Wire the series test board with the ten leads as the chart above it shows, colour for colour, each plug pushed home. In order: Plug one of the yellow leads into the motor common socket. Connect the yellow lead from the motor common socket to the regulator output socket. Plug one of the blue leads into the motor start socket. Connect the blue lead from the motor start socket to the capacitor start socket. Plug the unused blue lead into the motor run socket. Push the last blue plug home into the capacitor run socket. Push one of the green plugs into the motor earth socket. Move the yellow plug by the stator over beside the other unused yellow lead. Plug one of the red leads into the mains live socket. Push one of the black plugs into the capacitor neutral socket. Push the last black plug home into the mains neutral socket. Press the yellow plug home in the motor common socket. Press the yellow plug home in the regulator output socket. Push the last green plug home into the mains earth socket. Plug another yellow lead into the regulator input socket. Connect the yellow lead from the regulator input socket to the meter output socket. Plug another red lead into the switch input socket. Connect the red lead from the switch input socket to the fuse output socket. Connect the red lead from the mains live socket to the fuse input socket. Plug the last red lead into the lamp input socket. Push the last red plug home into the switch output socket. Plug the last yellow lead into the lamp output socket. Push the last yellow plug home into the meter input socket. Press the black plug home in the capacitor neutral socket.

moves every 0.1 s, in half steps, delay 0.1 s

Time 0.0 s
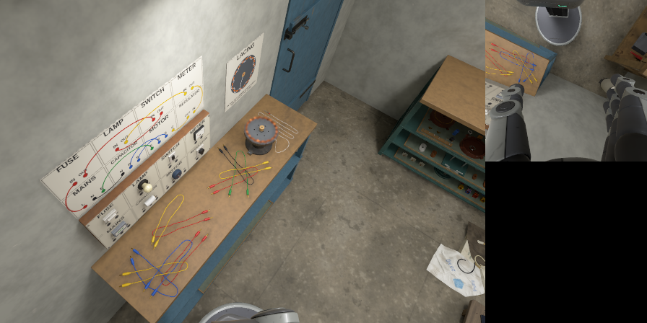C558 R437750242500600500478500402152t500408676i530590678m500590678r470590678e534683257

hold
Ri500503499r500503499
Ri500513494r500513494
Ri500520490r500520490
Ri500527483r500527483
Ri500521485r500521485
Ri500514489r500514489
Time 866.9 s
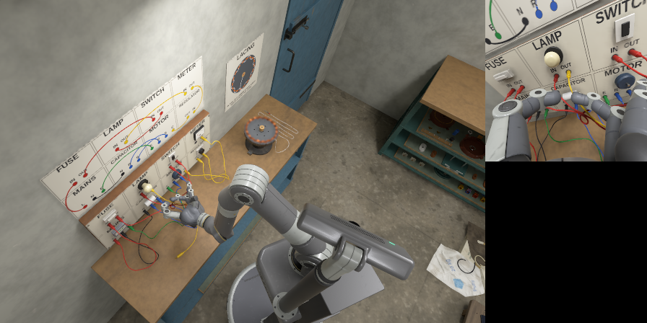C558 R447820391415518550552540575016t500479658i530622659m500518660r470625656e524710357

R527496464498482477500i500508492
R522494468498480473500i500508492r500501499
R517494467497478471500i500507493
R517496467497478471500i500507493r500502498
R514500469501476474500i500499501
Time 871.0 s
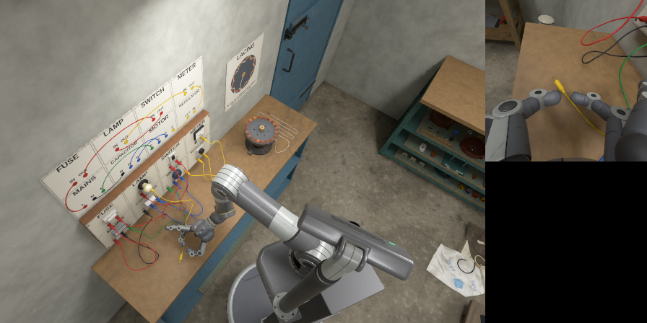C558 R462881359437558448430485569016t500479658i530625656m500518660r470622659e510743377

R489506494500466500500e484520487
R491506493500466500500e485524489
R491506493500466500500
R489508494500466500500
R488508492500466500500
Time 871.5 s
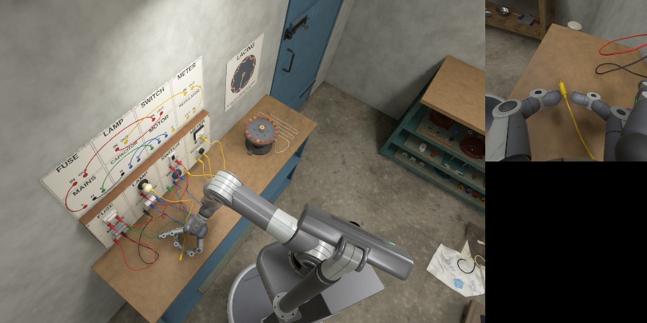C558 R460883357457558431411485543016t500479658i530625656m500518660r470622659e506749374

R489508489500466500500
R490508491500470500500
R493512492502478499500
R494516491500486500500
R498518490500494500500
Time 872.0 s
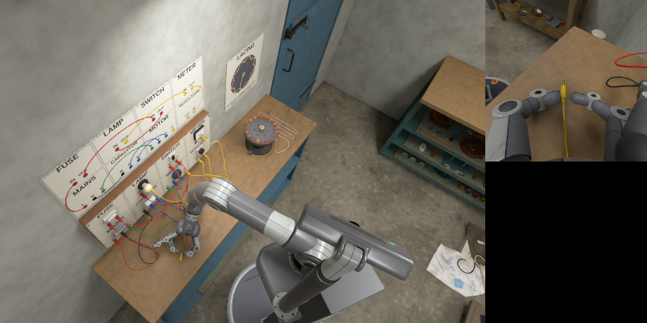C558 R457886354477558422403485517016t500479658i530625656m500518660r470622659e502757372

R498516494
R499512498
R500508500
Rr500502498
hold
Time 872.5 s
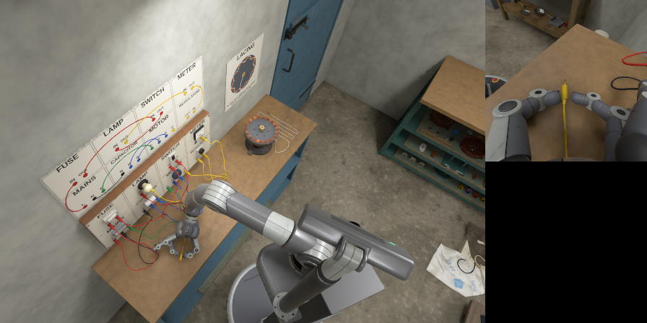C558 R457889353478558422402485516016t500479658i530625656m500518660r470622659e501761372

Rr500503497
hold
Rt500504500m500495500
Rt500505500
Rm500495500r500502498
Rt500504500m500495500
Rt500504500m500495500
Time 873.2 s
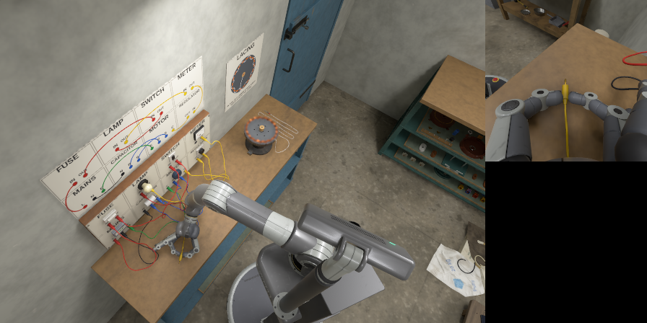C558 R457889353478558422402485516007t500483658i530625656m500513660r470622659e501761372

Rt500499500m500499499
Rt500506497i500496503m500489494r500500499
Rt500512493i500494505m500480488r500497503
R500502500t500516490i500492506m500475483r500493505
R504494499i500492506r500491507
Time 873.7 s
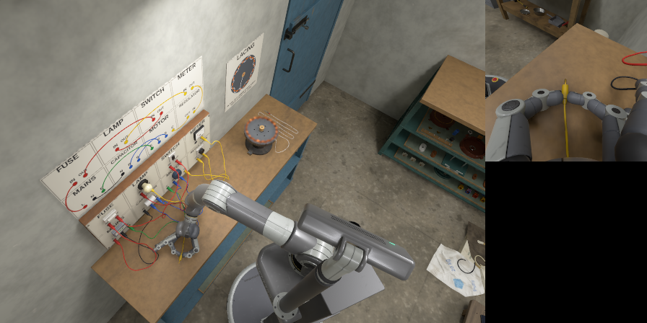C558 R457889353478558422402485516005t500483658i530621660m500512661r470621660e501761372

R505486496t500517489i500492506m500474482r500492506
R507482495i500492505r500492506
R507482495t500516490i500492505m500476484r500492505
R504488499t500512492i500492505m500481488r500492505
Rt500509495i500492505m500486492r500492505
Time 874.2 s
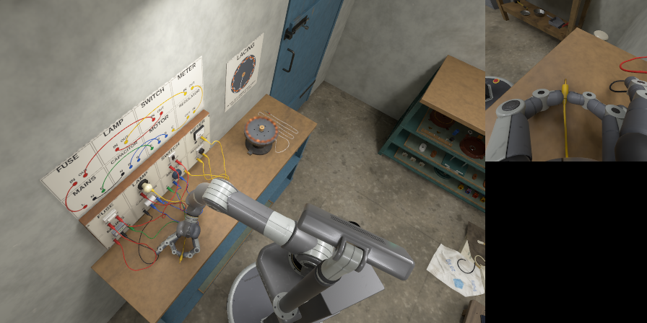C558 R458885352478558422403485516005t500483659i530608668m500512661r470609669e502757371

Ri500493504m500487492r500492505
Ri500493504r500493504
Ri500494503r500496502
R509498501i500494503
R522494502
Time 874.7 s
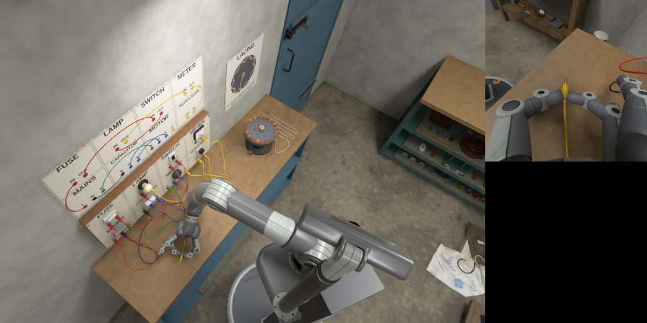C558 R459885352478558422402485516005t500483659i530598674m500512661r470599675e502757371

R541488505r500498500
R556484506
R563476507498502501500r500497501e512468504
R563468507498504501500m500485491r500498501
R552454506498510501500
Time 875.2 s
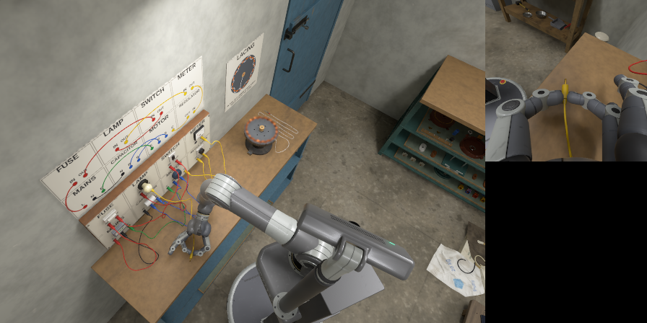C558 R472880354476558422403484518005t500483659i530595676m500512661r470596676e504751372

R536442505498516501500t500511493m500483489
R515430505499518503500t500512493m500481488
R495424504500520504500i500499501r500499500
R485424512498522505500t500509495i500498501m500487492r500498501
R486428525498520505500e536442494
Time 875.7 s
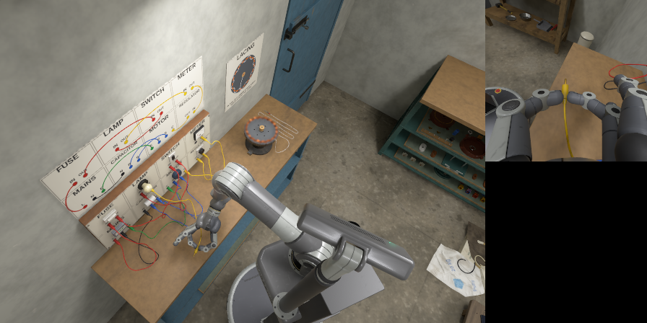C558 R477862355461557427408481534005t500483659i530595676m500511661r470594676e513733373

R498432539497520503500t500510494i500499500m500484490r500500501e538448498
R515438548497520503500t500509494m500485491
R524444555497524503500t500509495m500486492
R526448556499528503500i500501500m500487492r500501499
R525452553499532503500
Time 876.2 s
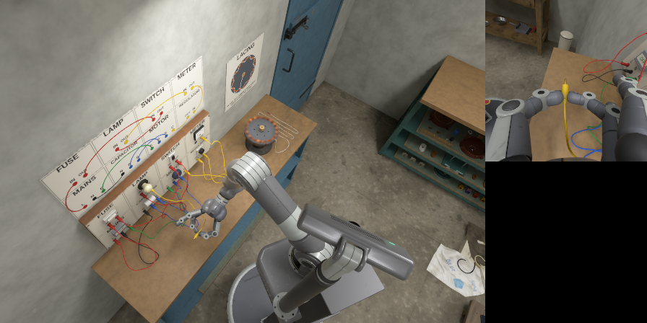C558 R479845368444554437418479554005t500483659i530593677m500512661r470594677e525718374

R524454551496534501500
R527454552496536501500r500500499
R527454552498536501500e545458489
R525458553499536503500e540464487
R521466554499536503500
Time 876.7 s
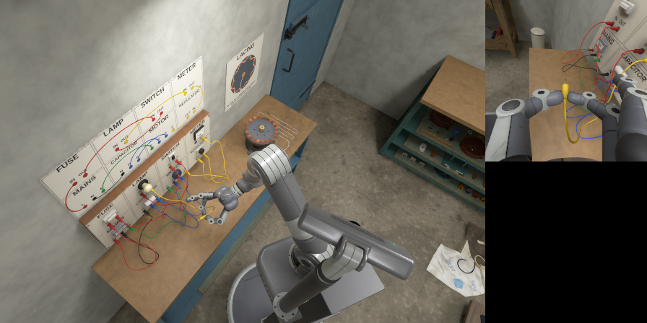C558 R485831383426553459442479579005t500483659i530594677m500512661r470594676e539705373

R521474560498536501500
R522478562499536503500m500485491
R523484564501536502500
R523486564501534502500m500487492r500500501
R520486563501536502500m500485491
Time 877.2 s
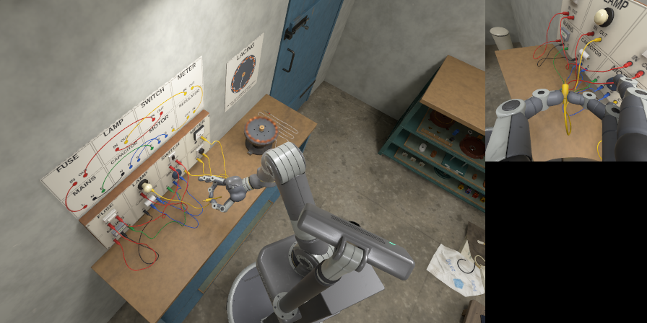C558 R491825401415551486473479594005t500483659i530594677m500512661r470594676e549699372

R520484561500536500500m500487492
R519486555500534496500m500485491e514482475
R515488548499534492500t500511493i500501500m500483489e511478463
R511488539499534487500t500512492m500481487
R511490532500532483500t500514491m500478485
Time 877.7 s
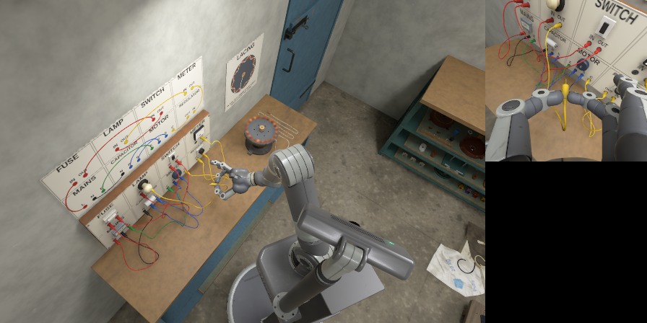C558 R496821418417554514504480598005t500483659i530595676m500512661r470595677e554695367

R507490529498530479500t500515490m500476483
R505490530498530479500t500517489m500474481
R506492532499532481500
R507492534500532483500m500474482
R506494543505528490500
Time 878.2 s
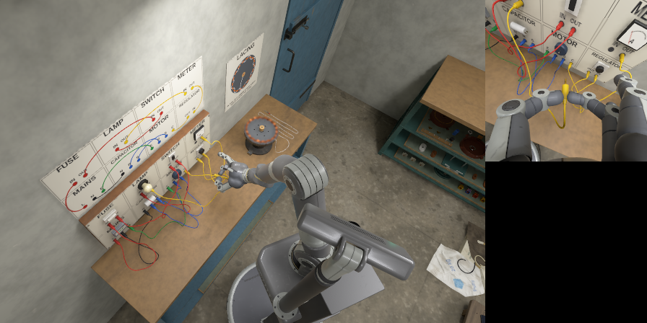C558 R499819427435567536530479593005t500484659i530595677m500512661r470594677e560689355

R503496551510524498500
R495504558516522509500e443520507
R485506562523518515500e419536519
R478510564526514516500e414546527
R470512566524512517500
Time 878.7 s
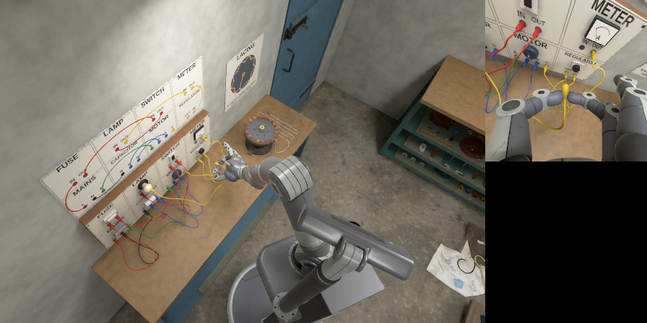C558 R497819443441558556549471582005t500484659i530595677m500512661r470594677e550692355

R462514567518508512500
R457516566511504506500
R455514561e457542528
R453512551e465536520
R457510538e472528515
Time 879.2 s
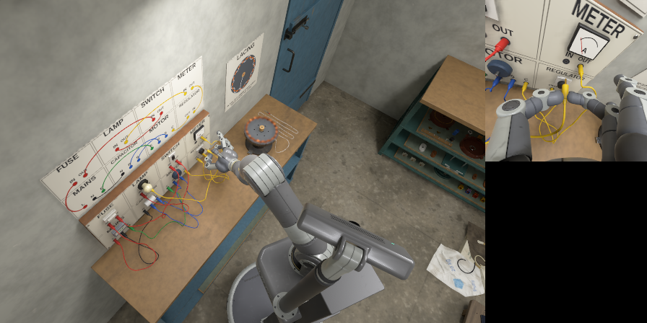C558 R486823461441548565556466576005t500484659i530595677m500512661r470594677e533705364

R462508528
R473504519
R485502510t500515490i500499500m500476483
R491500506t500514491m500478485r500499500
Rt500511493i500497501m500483489r500497501
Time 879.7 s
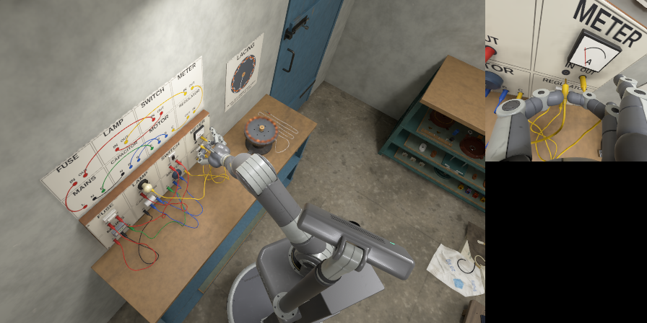C558 R479825467441547565556466576005t500484659i530594677m500512661r470594677e529710367

Rt500508495m500487492
Ri500499500r500499500
Ri500501499r500501499
hold
hold
R497500503501500502500
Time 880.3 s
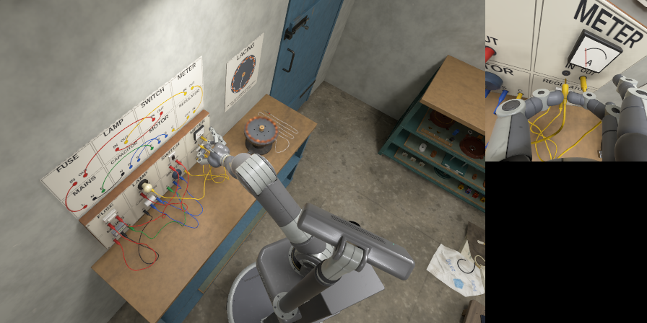C558 R478825467441547565556466576005t500483659i530593676m500512661r470593677e528710367

R493500505
R491502506
R491500506
R491500506
R491500506
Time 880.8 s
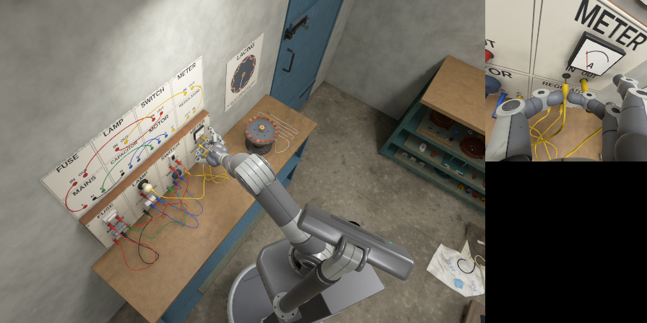C558 R476825468440547565556466576005t500483659i530593676m500512661r470593676e527711368

R494500507
R494498507503500501500
R495498504508496510500t500509495i500501500m500485491r500501500
R494496502514492518500t500511494m500483489
R497498503517490521500t500512493m500480488r500501500
